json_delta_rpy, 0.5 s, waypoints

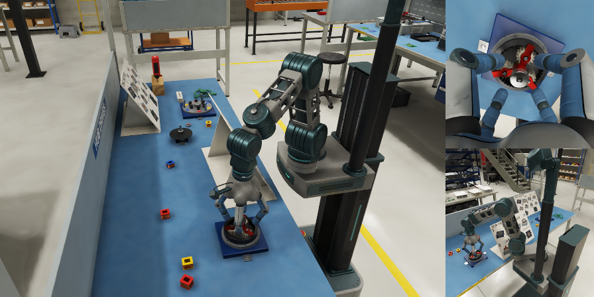R 429 341 948, 0 0 -100, -39 -92 0, 66, tips 0 -43 157, 42 0 157, 0 42 158, -42 0 158. Base. Camera 637 1059 1656, -18 -83 -53, -98 21 0

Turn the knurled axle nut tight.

{"arm": {"position": {"x": 0.6, "y": -26.1, "z": -3.1}, "rotation": {"roll": 0.0, "pitch": 0.0, "yaw": 0.1}, "grip": 0.44, "thumb": {"thumb_x": 0.0, "thumb_y": -1.7, "thumb_z": -0.1}, "index": {"index_x": 2.9, "index_y": 0.0, "index_z": -0.3}, "middle": {"middle_x": 0.0, "middle_y": 3.2, "middle_z": -0.3}, "ring": {"ring_x": -2.9, "ring_y": 0.0, "ring_z": -0.2}}}
